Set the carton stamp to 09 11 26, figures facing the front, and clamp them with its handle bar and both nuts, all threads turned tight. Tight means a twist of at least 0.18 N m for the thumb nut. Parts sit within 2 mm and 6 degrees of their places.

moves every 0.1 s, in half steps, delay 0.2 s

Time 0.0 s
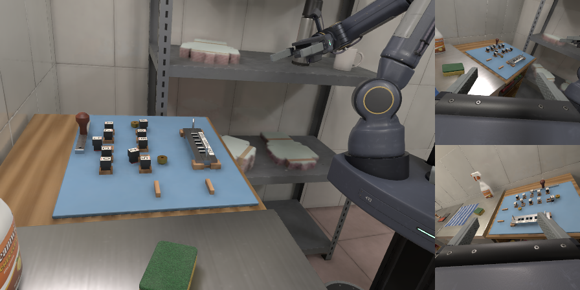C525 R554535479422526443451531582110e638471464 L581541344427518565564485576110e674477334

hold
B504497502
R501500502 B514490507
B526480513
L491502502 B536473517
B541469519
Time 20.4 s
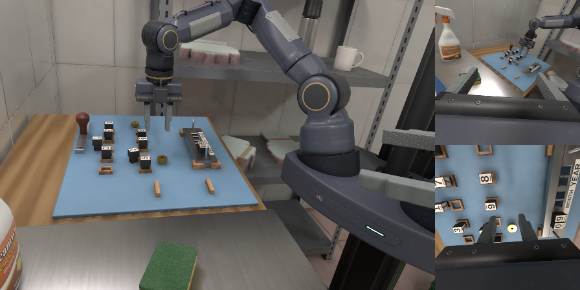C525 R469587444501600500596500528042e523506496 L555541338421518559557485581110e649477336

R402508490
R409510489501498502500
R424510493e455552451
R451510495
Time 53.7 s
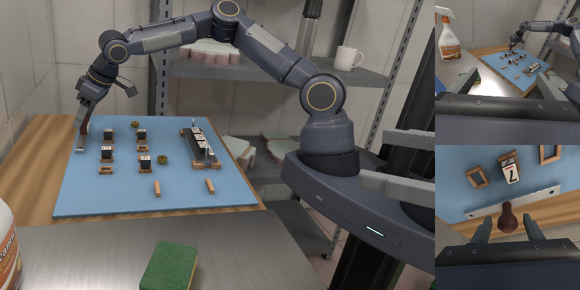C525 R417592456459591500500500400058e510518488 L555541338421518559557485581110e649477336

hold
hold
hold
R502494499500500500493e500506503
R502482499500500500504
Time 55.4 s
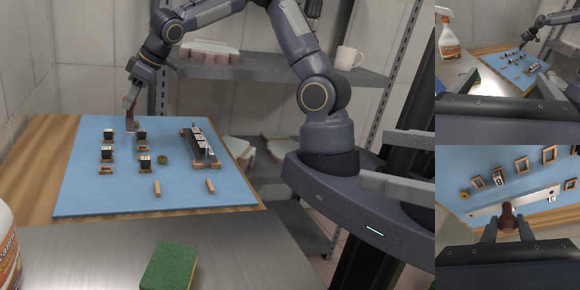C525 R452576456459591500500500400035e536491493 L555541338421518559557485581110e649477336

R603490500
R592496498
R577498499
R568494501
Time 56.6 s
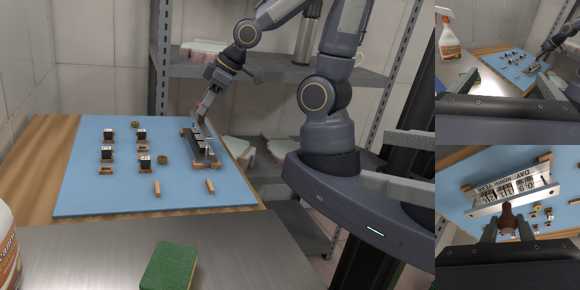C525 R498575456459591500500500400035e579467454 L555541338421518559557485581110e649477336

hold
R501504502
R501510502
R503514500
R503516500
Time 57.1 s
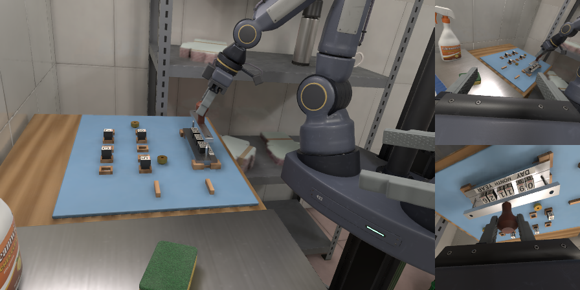C525 R498575456459591500500500400035e579467454 L555541338421518559557485581110e649477336

R501520502
R501522502
R501518502
R503514500
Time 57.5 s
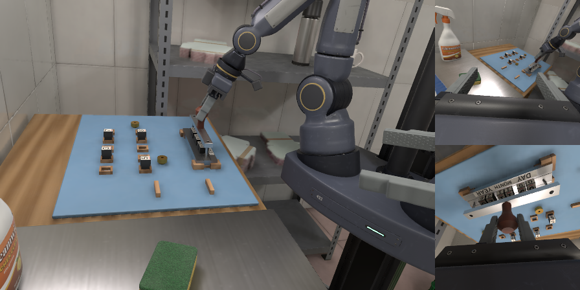C525 R498580456459591500500500400035e574468456 L555541338421518559557485581110e649477336

R503508500
hold
hold
hold
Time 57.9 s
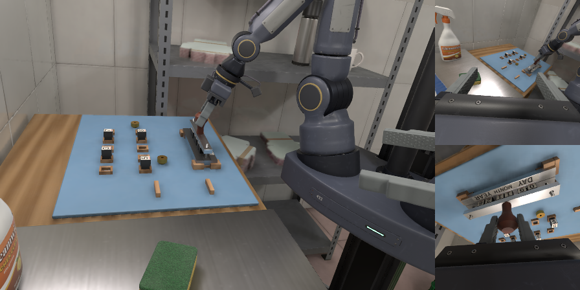C525 R498582456459591500500500400035e571468456 L555541338421518559557485581110e649477336

hold
hold
R501500502
hold
hold
R501502502500500500517
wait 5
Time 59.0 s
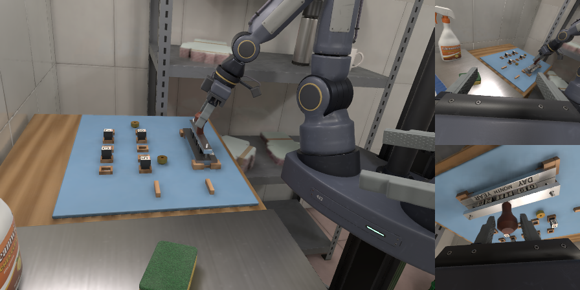C525 R498583456459591500500500400052e571468457 L555541338421518559557485581110e649477336

R501490502
R501474502
R496460495506486498500
R488456484517456492500
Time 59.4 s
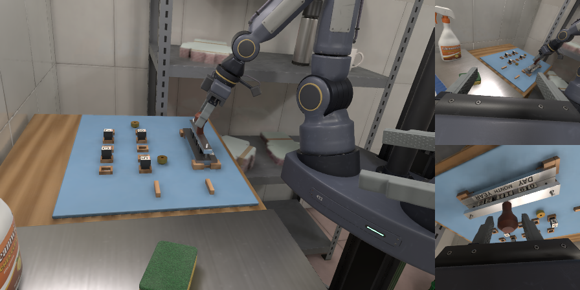C525 R498581456459591500500500400052e572468456 L555541338421518559557485581110e649477336

R479464476528430487500
R475482471532416486500
R473500468531412484490
R473510468528408484500
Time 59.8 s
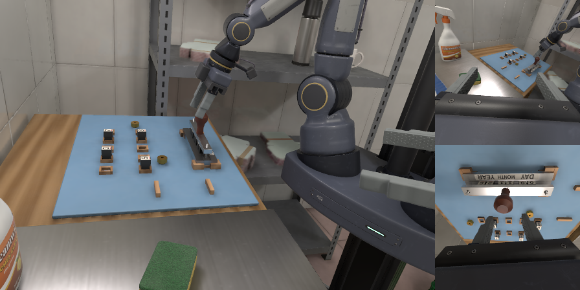C525 R495573452466594499537513408052e575468458 L555541338421518559557485581110e649477336

R473514468525410486500
R476518468522410486500
R476522468519408485500
R473528468516406485500e404558558
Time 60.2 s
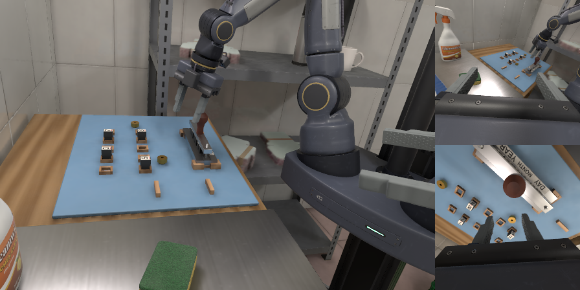C525 R489576444478597500588520458046e561472472 L555541338421518559557485581110e649477336

R473532468513408485500e405566550
R475536467511406484500e403574538
R477542470508412487500
R479550473503418488500
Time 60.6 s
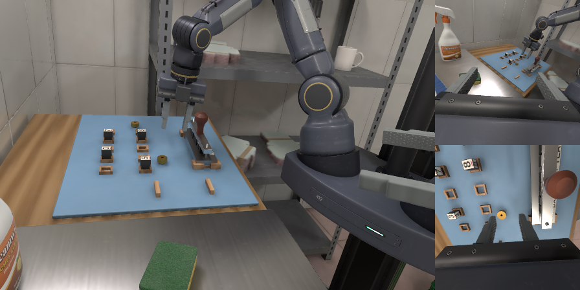C525 R483583437490600500595509529042e540484484 L555541338421518559557485581110e649477336

R483550478502434489500
R492540486501462494500
R498524494502484499500
R502508499
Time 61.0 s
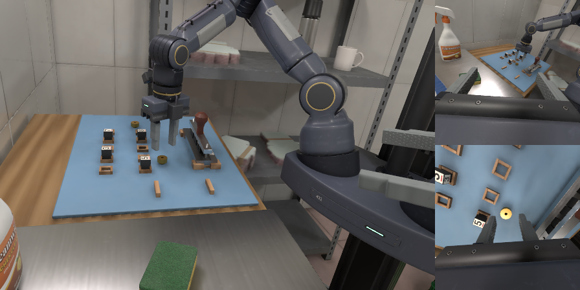C525 R478593431500600500567500575042e522499487 L555541338421518559557485581110e649477336

hold
hold
hold
hold
hold
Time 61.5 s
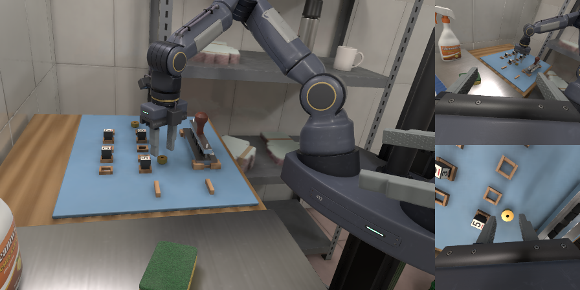C525 R478596431500600501564500577042e520502487 L555541338421518559557485581110e649477336

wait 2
R503510500
R501522502
R501526502
R503524500
R503516500e491516504
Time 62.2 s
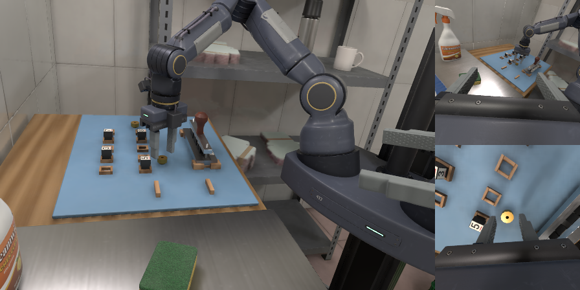C525 R478598431500600500564500577042e519503487 L555541338421518559557485581110e649477336

R502508499498500501479
R501502502
hold
hold
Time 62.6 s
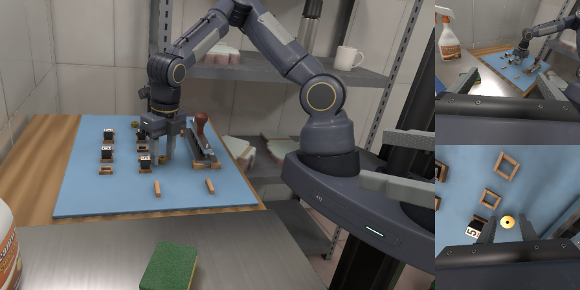C525 R478602431500600500564500577042e517506488 L555541338421518559557485581110e649477336

hold
hold
R502494499
R502478499500500500495
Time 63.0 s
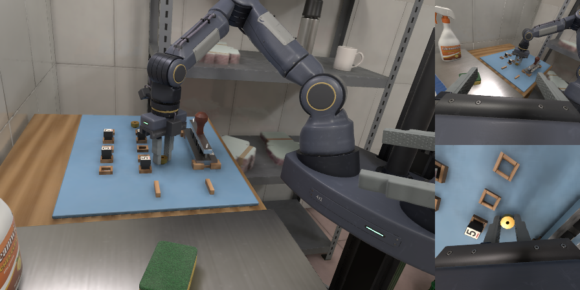C525 R478602431500600500564500577024e517506488 L555541338421518559557485581110e649477336

R503462500
R504458502500498500500
R511458502500490500500
R535452503500466500500
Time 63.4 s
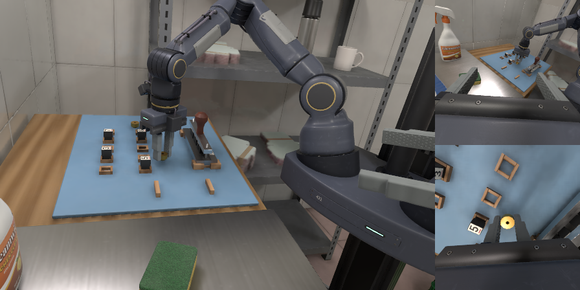C525 R478598431500600500564500577024e519504488 L555541338421518559557485581110e649477336

R562448508500440500500
R577456512500422500500e557464522
R582470513502416499500e554472524
R578484511502418499500
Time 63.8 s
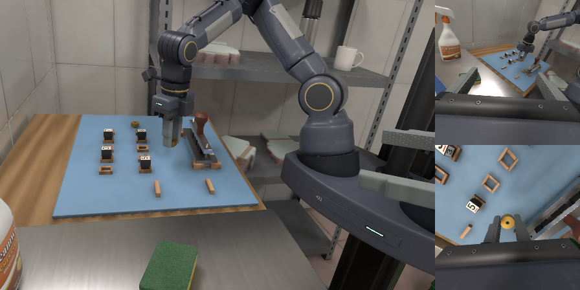C525 R485588432499600500542501591024e527496489 L555541338421518559557485581110e649477336

R572492508499424498500
R553500507499444498500
R532504506500468500500
R514502502500484500500
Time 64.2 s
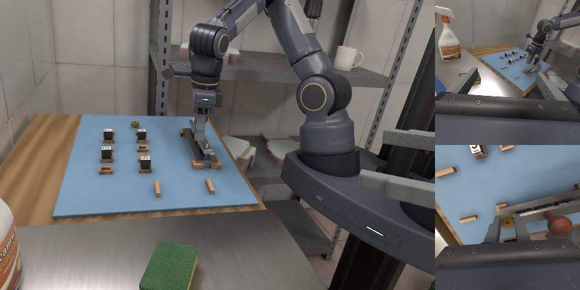C525 R502584434500600500483500599024e538490494 L555541338421518559557485581110e649477336

R506500501
hold
hold
R501502502
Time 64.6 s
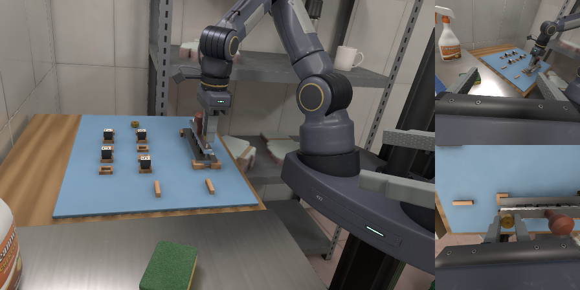C525 R506585434500600500468500595024e540490495 L555541338421518559557485581110e649477336

R500508500
R500510500
R503510500
R503510500
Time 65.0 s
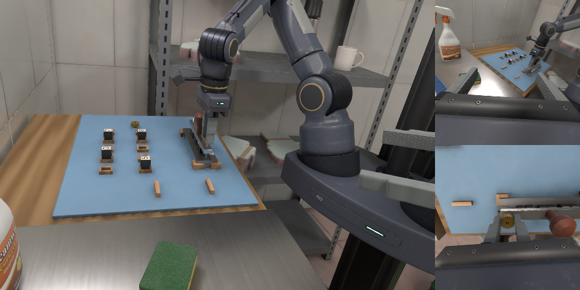C525 R505587434500600500468500595024e539491495 L555541338421518559557485581110e649477336

R501508502
R501506502
hold
hold
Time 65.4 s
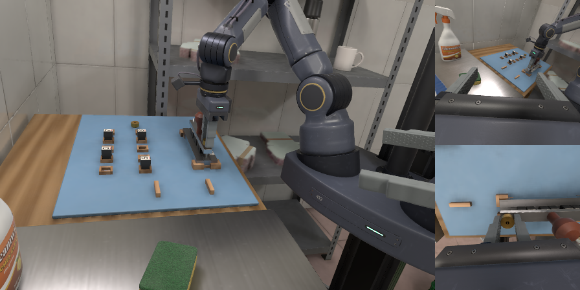C525 R506588434500600500468500595024e538492495 L555541338421518559557485581110e649477336

R501502502500544500500
R501502502500588500500
R501502502500602500500e513472470
R501502502500606500500
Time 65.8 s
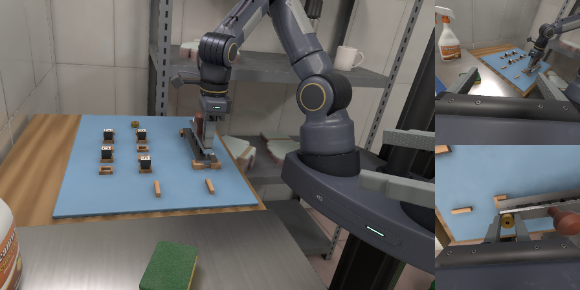C525 R506588434500600500499500600024e539489492 L555541338421518559557485581110e649477336

R501502502500604500500
R503502500500606500500
R503502500500604500500e507488480
R503502500500604500500
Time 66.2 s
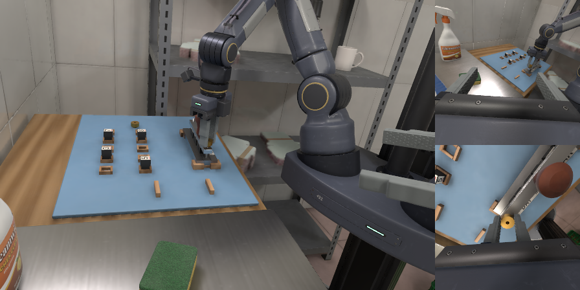C525 R506588435500600500563500578024e542484487 L555541338421518559557485581110e649477336

R503502500500604500500
R502502499500604500500
R502502499500606500500
R502502499500608500500
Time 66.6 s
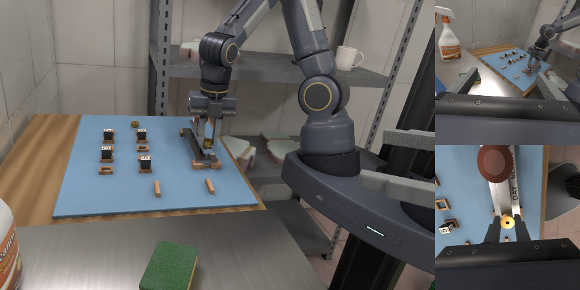C525 R506588435500600500599500512024e544481483 L555541338421518559557485581110e649477336

R502502499500606500500e501496492
R500502500500604500500
R500502500500606500500
R500502500500604500500
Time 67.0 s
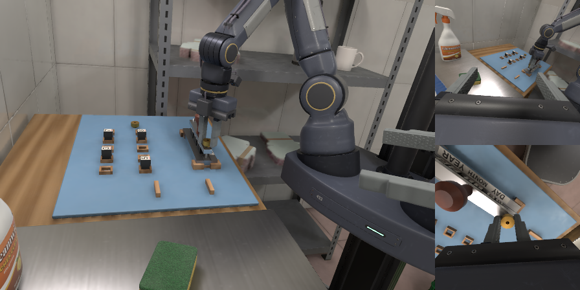C525 R506588435500600500578500437024e545479479 L555541338421518559557485581110e649477336

R500502500500606500500
R500500500500606500500e500500497
R500500500500604500500
R500500500500606500500
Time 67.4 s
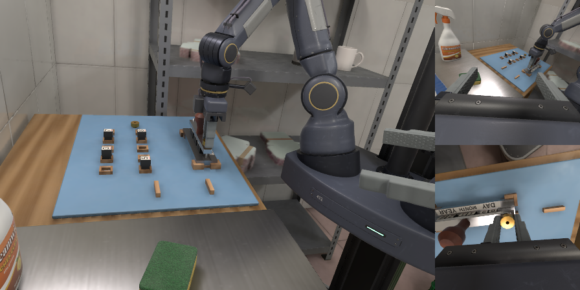C525 R506588434500600500511500401024e546478477 L555541338421518559557485581110e649477336

R501500502500608500500
R501500502500606500500
R501500502500602500500
R501500502500604500500
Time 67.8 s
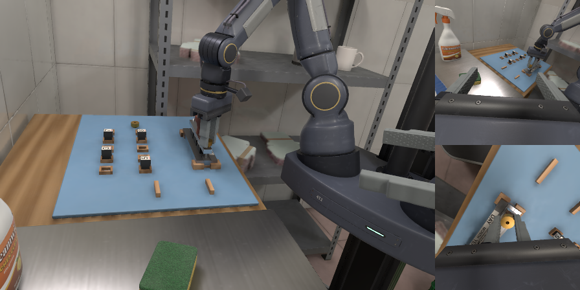C525 R506588434500600500437500422024e547478476 L555541338421518559557485581110e649477336

R501500502500606500500
R501500502500596500510
R501500502500560500500
R501500502500522500500
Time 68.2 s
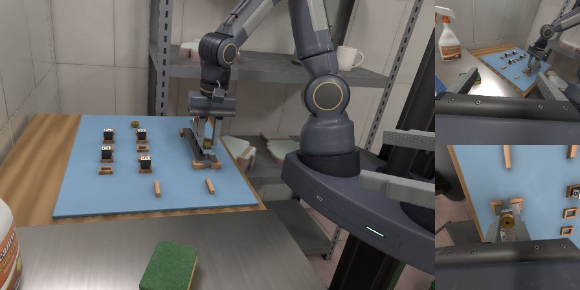C525 R506588434500600500401500488024e547477474 L555541338421518559557485581110e649477336

hold
hold
hold
R501500502500454500500e494504509
R501500502500410500500
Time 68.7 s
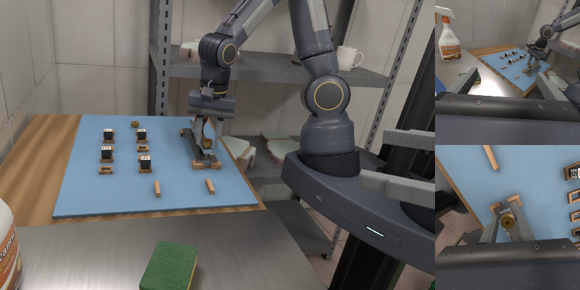C525 R506589434500600500400500506034e547477474 L555541338421518559557485581110e649477336

R501498502500394500500
R503498500500394500500
R503498500500392500500
R503498500498392501500
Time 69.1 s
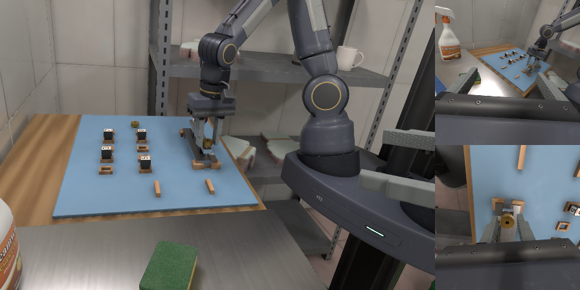C525 R506589434500600500415500447034e546477475 L555541338421518559557485581110e649477336

R501500502498394501500e496504511
R501500502500394500500
R501500502500394500500
R501498502500394500500
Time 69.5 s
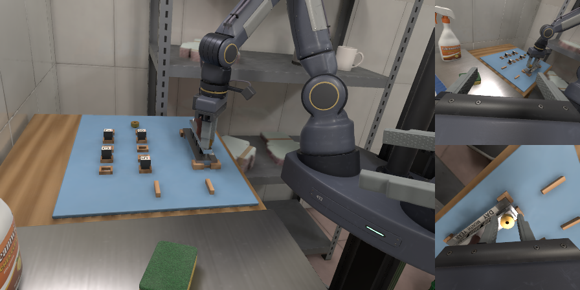C525 R506589434500600500481499402034e546478477 L555541338421518559557485581110e649477336

R501498502501394502500
R503498500501394502500
R503498500500394500500e495508514
R501498502500394500500
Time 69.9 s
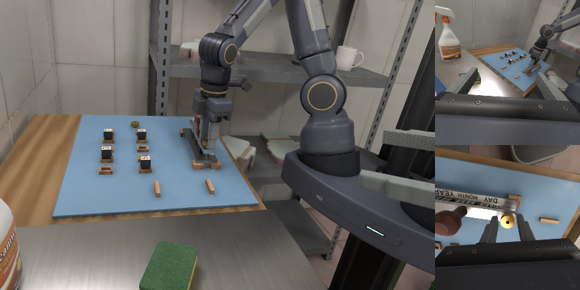C525 R506589434500600500558500418034e546478478 L555541338421518559557485581110e649477336

R501500502500394500500
R503500500500396500500
R501498502500394500500e492512519
R501498502500394500500
